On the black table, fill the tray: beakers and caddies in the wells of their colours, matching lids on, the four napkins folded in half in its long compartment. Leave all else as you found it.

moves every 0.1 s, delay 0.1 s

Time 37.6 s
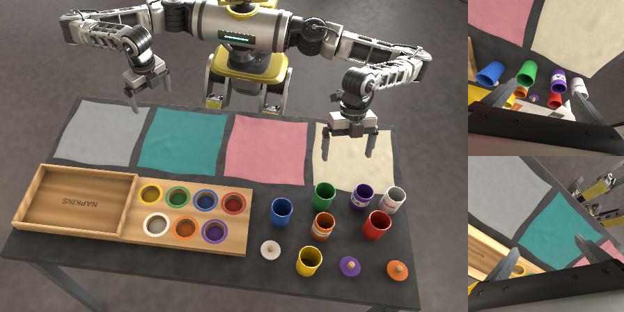C555 R439709449500600500573500569110e386676490 L575712396502593463600500506110e630686460

L501500500 B508500445
B507500451
B506500457
R501500500 L501500501 B505499463
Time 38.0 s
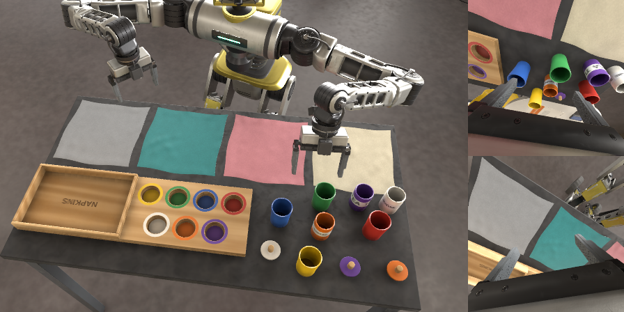C555 R428709458500600500583500556110e383676508 L554712384497593463600500490110e618686438

B504499469
B504500476
L501500500 B503500483
R501500499500499500500 B501500490
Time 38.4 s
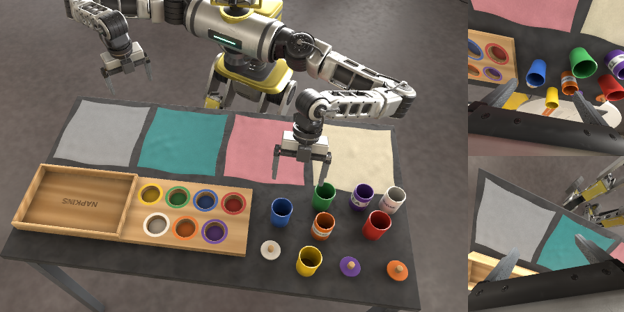C555 R423709464500600500587500549110e382676518 L542712379493593463598500482110e609686426

hold
hold
R500500499
L500500500
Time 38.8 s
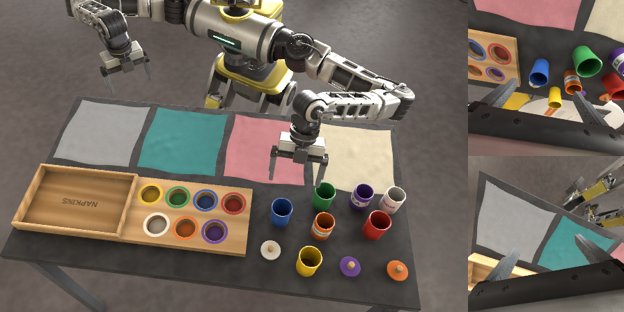C555 R422709465500600500587500548110e382676520 L541712379493593463598500480110e608685425

hold
hold
L497506497500500500495
L494512493500501500484
L491520488
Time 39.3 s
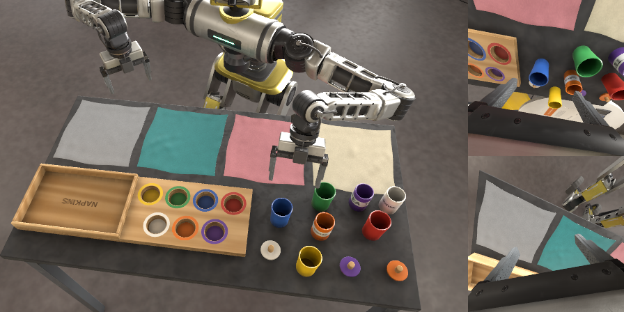C555 R422709465500600500587500548110e382676520 L541713378493593463598500480106e608686424

L489524486500501500491
L489525486
L491524487500501500500
L493522489
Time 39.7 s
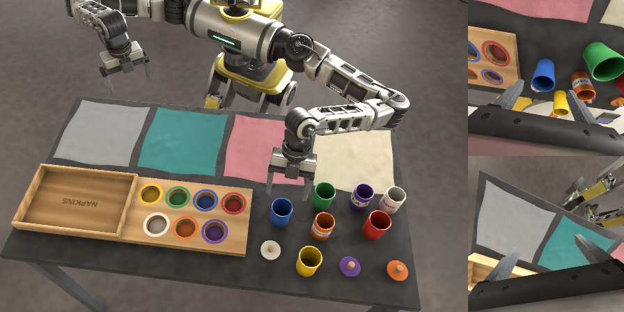C555 R422709465500600500587500548110e382676520 L536723373492593464598500479085e604689421

L496521491
L498520492
L499519492
L498516494
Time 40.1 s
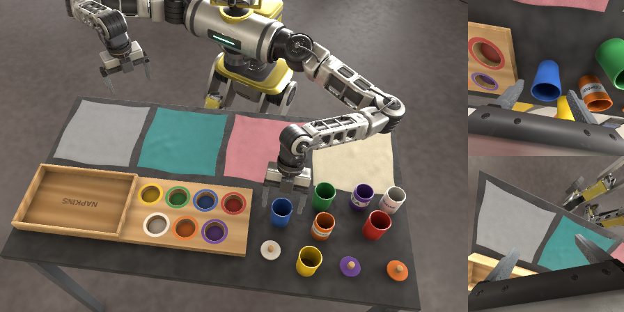C555 R422709465500600500587500548110e382676520 L534732369492593464598500478085e603692419

L499511495
L499506497
L500502499
hold
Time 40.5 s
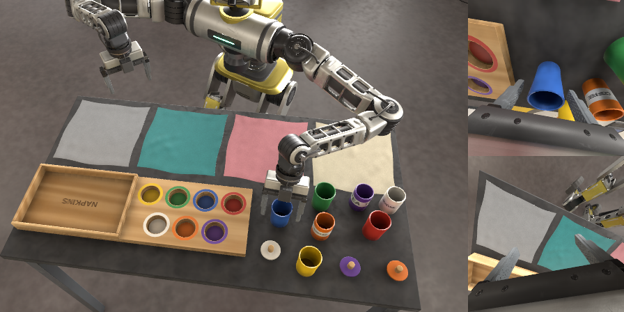C555 R422709465500600500587500548110e382676520 L534737366492593464598500478085e602694419

hold
L500500501500500500495
hold
L500500500500500500495
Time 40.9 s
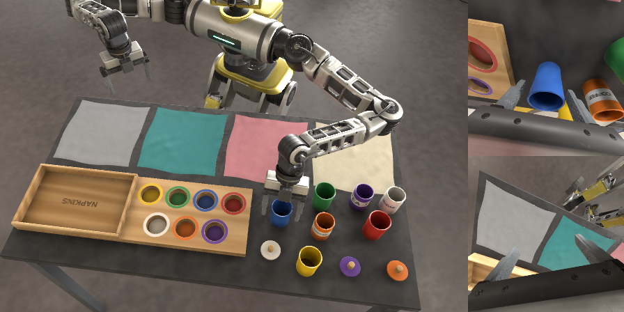C555 R422709465500600500587500548110e382676520 L534737367492593464598500478080e602694419

hold
L500500500500500500495
hold
L500500500500500500495
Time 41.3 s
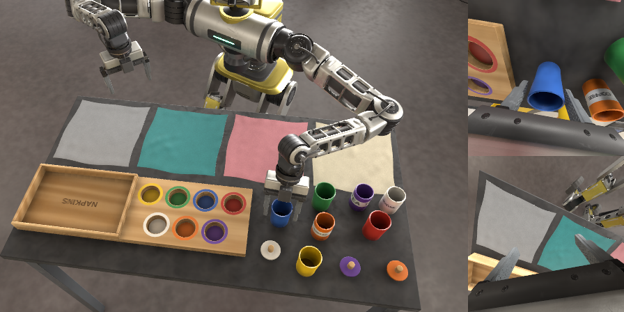C555 R422709465500600500587500548110e382676520 L534737367492593464598500478070e602694419

hold
L500500500500500500495
hold
L500500500500500500495
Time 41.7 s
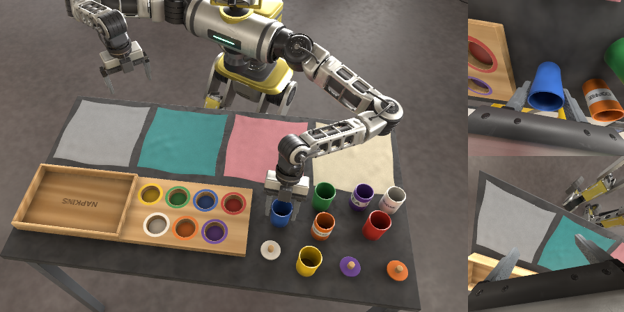C555 R422709465500600500587500548110e382676520 L534737367492593464598500478060e602694419

hold
L500500500500500500495
hold
L500500500500500500495
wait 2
L500492500
L500483500
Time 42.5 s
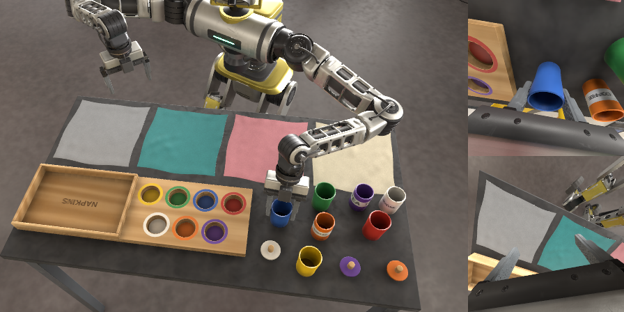C555 R422709465500600500587500548110e382676520 L534737367492593464598500478057e602694419

L497473500
L493469502500501500500
L479473505500505500500
L464482508500510500500
